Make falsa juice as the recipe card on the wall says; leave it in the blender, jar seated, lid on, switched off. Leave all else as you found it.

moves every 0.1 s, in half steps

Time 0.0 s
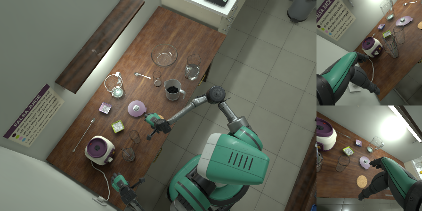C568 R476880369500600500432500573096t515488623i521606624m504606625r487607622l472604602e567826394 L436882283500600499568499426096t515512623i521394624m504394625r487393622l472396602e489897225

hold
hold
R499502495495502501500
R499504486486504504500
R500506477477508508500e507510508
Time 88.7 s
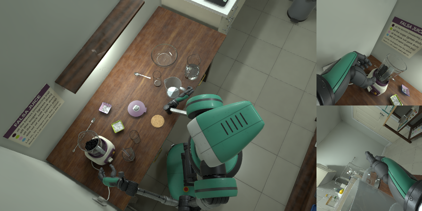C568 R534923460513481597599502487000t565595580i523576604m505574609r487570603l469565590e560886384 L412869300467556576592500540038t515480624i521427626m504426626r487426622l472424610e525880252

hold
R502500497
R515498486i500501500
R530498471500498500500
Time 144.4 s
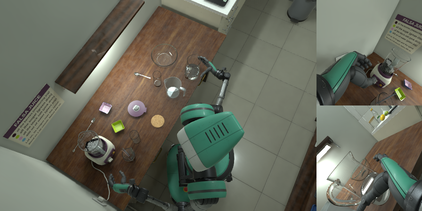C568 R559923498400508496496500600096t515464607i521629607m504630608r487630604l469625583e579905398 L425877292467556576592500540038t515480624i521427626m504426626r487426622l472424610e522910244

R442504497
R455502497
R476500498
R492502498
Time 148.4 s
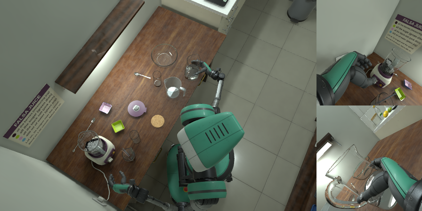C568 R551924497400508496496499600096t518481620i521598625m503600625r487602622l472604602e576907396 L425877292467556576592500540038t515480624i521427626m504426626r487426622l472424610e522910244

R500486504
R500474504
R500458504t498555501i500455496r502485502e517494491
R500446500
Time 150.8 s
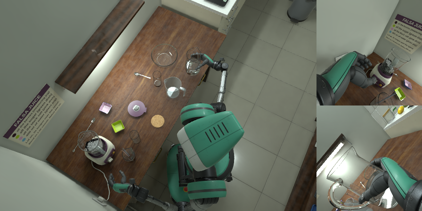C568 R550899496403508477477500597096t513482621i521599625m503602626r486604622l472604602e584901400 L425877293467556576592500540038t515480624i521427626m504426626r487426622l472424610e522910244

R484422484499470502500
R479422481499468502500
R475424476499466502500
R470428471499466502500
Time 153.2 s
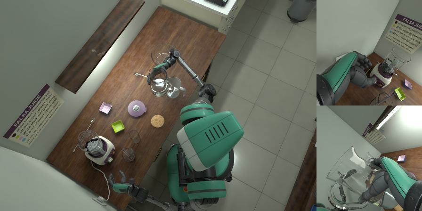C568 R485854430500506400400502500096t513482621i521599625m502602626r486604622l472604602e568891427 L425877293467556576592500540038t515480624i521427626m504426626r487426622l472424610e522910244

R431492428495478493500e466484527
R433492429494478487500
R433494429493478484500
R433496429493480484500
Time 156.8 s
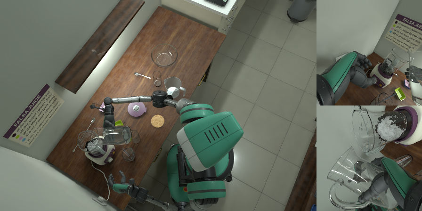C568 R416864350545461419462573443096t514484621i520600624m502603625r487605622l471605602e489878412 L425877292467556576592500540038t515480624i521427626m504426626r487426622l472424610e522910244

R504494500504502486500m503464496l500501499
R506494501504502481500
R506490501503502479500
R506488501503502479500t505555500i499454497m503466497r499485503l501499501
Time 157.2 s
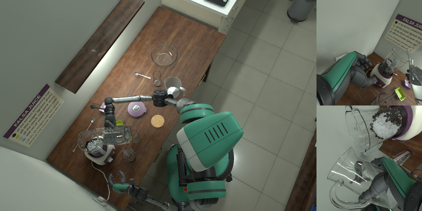C568 R417864350538457418470578445096t513484621i521600624m503603625r488605622l471606601e490879413 L425877292467556576592500540038t515480624i521427626m504426626r487426622l472424610e522910244

R504484500504500481500
R504484498502500485500
R502484497502500489500t505564496i500454496m501468496r500492501l501497501
R502486497501500491500t504566495l500497502
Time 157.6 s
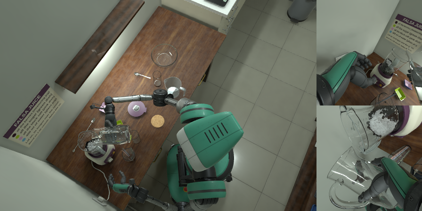C568 R416863350535455418476581446096t514484622i521600624m502603625r488606622l472605602e490878414 L425877292467556576592500540038t515480624i521427626m504426626r487426622l472424610e522910244

R503486499501500491500
R504486498502500489500m502467497r500491502l500499501
R504486498503500490500t505566495r500490502l501496502
R504486498502500492500t505570493i499451494m502463496
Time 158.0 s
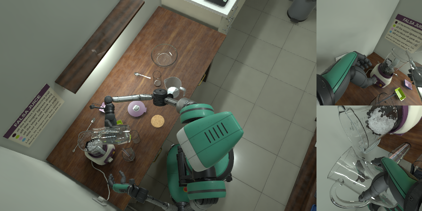C568 R416861350532455417480583447096t514486622i521602624m503604624r488607621l472606601e490877414 L425877292467556576592500540038t515480624i521427626m504426626r487426622l472424610e522910244

R504488498501500491500
R503486499501500491500l500498501
R501486498501500491500t505570492i499449494m502461496
R501486498501500491500
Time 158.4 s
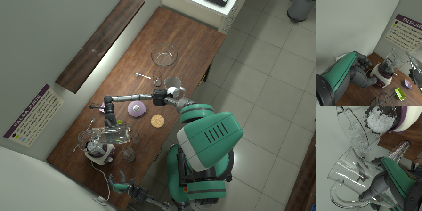C568 R416860350530453417484583447096t513486622i521601623m503604624r488607621l472606601e490877414 L425877292467556576592500540038t515480624i521427626m504426626r487426622l472424610e522910244

R502486497502500489500
R504484498503500490500
R504484498502500492500
R504486498501500491500
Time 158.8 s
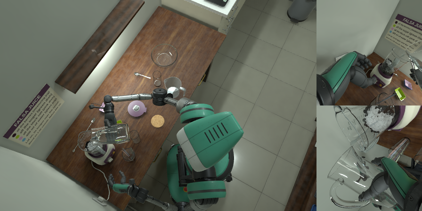C568 R416859350528453416488585448096t514486622i521601623m503604624r488607621l472606601e489876415 L425877292467556576592500540038t515480624i521427626m504426626r487426622l472424610e522910244

R501486498501500491500
R501486498501500491500
R502484497502500492500
R502486497502500492500
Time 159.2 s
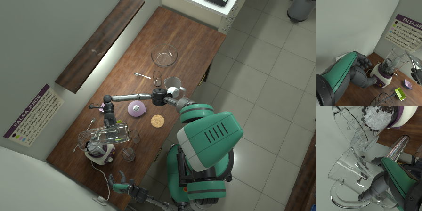C568 R415857350526452416492586449096t514486622i521601623m502604624r488607621l472606601e489875415 L425877292467556576592500540038t515480624i521427626m504426626r487426622l472424610e522910244

R502484497501500491500
R501488498501500491500
hold
R504492498
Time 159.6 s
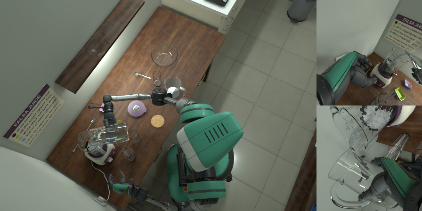C568 R415856350524451416495586449096t515487622i522602623m502604624r488607621l472606601e488875414 L425877292467556576592500540038t515480624i521427626m504426626r487426622l472424610e522910244

Re500494504
hold
hold
hold
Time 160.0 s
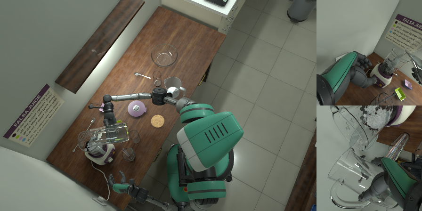C568 R415856350524451416495586449096t514486622i522601623m502604624r488607621l472606601e488874415 L425877292467556576592500540038t515480624i521427626m504426626r487426622l472424610e522910244

hold
hold
hold
R506494501
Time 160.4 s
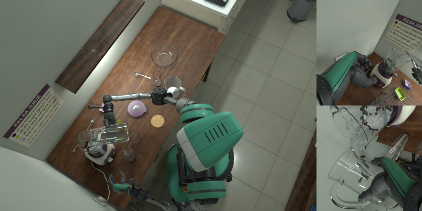C568 R415856350524451416495586449096t514486622i522601623m502604625r488606621l472606601e489874415 L425877292467556576592500540038t515480624i521427626m504426626r487426622l472424610e522910244

hold
hold
hold
hold
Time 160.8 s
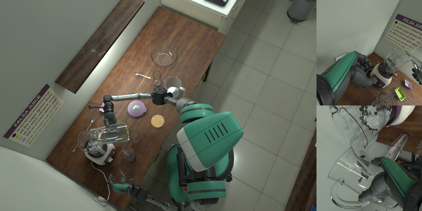C568 R415857351524451416495586449096t515486622i522602623m502604624r488607621l472606601e489874415 L425877292467556576592500540038t515480624i521427626m504426626r487426622l472424610e522910244

hold
hold
hold
hold
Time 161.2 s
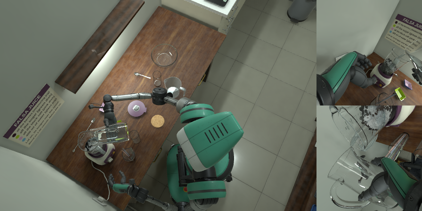C568 R415856350524451416495586449096t515486622i522602623m502604625r488607621l472606601e489874415 L425877292467556576592500540038t515480624i521427626m504426626r487426622l472424610e522910244

hold
hold
hold
R503490499500500496500
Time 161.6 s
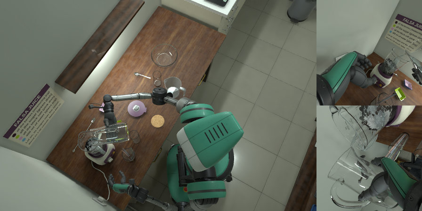C568 R415856350524451416495586449096t516486622i522602623m502604624r488607621l472605601e489874415 L425877292467556576592500540038t515480624i521427626m504426626r487426622l472424610e522910244

R501488498501500494500
R501488498501500494500
R502490497
R504490498501500494500
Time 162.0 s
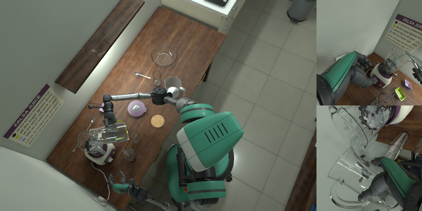C568 R415856350523451416498586449096t516486622i522602623m502604625r488607621l472605601e488874415 L425877292467556576592500540038t515480624i521427626m504426626r487426622l472424610e522910244

hold
R501490498501500494500
R501490498
R501488498501500494500
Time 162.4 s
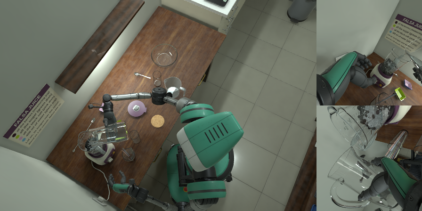C568 R415855350521451415500587450096t516487622i522602623m502604624r488607621l472605601e488873415 L425877292467556576592500540038t515480624i521427626m504426626r487426622l472424610e522910244

hold
R501488498500500496500
R504490498500500496500
hold
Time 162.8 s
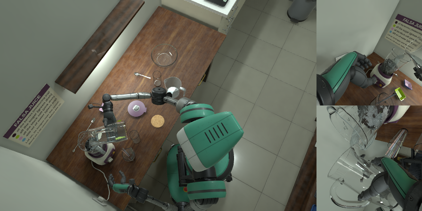C568 R414854350520451415502587450096t516486622i522602623m502604625r488606621l472605601e488873415 L425877292467556576592500540038t515480624i521427626m504426626r487426622l472424610e522910244

hold
hold
R501494498
hold
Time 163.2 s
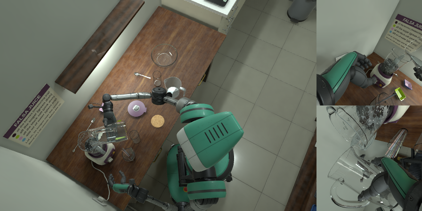C568 R414854350520451415502587450096t516486622i522602623m502604625r488607621l472605601e488873415 L425877292467556576592500540038t515480624i521427626m504426626r487426622l472424610e522910244

hold
hold
hold
hold
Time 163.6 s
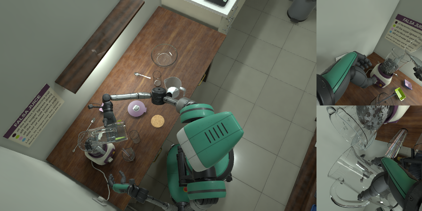C568 R414854350520451415502587450096t517487622i522602623m502604625r488607621l472605601e488873415 L425877292467556576592500540038t515480624i521427626m504426626r487426622l472424610e522910244

hold
hold
hold
hold
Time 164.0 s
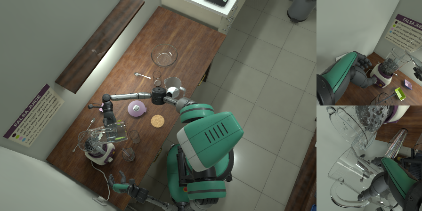C568 R414854350520451415502587450096t516486622i522602623m502604625r488606621l472605601e488873415 L425877292467556576592500540038t515480624i521427626m504426626r487426622l472424610e522910244

hold
hold
hold
hold
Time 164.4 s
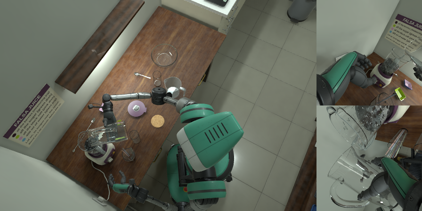C568 R414854350520451415502587450096t517487622i522602623m502604625r488607621l472605601e488873415 L425877292467556576592500540038t515480624i521427626m504426626r487426622l472424610e522910244

hold
R504492498499500497500
hold
hold
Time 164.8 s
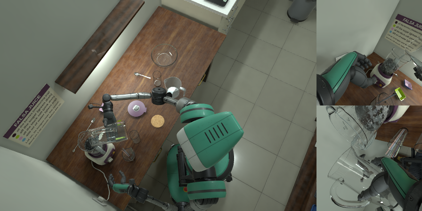C568 R414854350520450415503587450096t517486622i522602623m502604625r488606621l472605601e488873415 L425877292467556576592500540038t515480624i521427626m504426626r487426622l472424610e522910244

R503494499
hold
hold
hold
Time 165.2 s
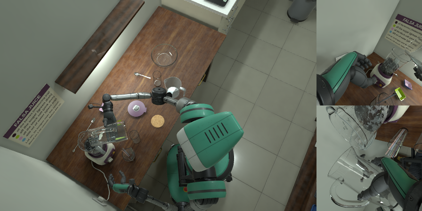C568 R414854350520450415503587450096t518487622i522602623m502604625r488606621l472605601e488873415 L425877292467556576592500540038t515480624i521427626m504426626r487426622l472424610e522910244

hold
hold
hold
hold
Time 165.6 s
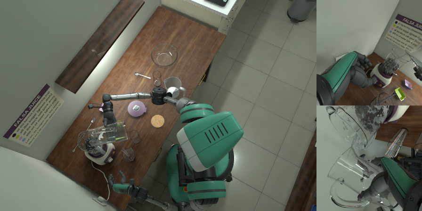C568 R414854350520450415503587450096t517486622i522602623m502604625r488606621l472605601e488873415 L425877292467556576592500540038t515480624i521427626m504426626r487426622l472424610e522910244

hold
hold
hold
hold
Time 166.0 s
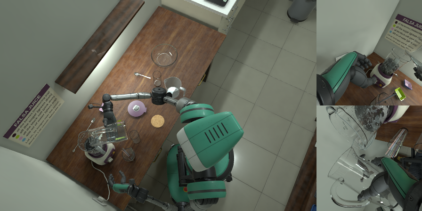C568 R414854350520450415503587450096t517486622i522602623m502604625r488607621l472605601e488873415 L425877292467556576592500540038t515480624i521427626m504426626r487426622l472424610e522910244

R505500499499500506500
R507508500498500515500
R510518499497500521500
R510520499495500525500
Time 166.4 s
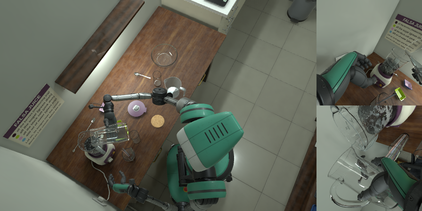C568 R415856350524452416494586449096t517487622i521602623m502604625r488606621l472605602e489874415 L425877292467556576592500540038t515480624i521427626m504426626r487426622l472424610e522910244

R510524499496500528500
R507522500496500528500
R506516501496500523500
R504510500497500517500
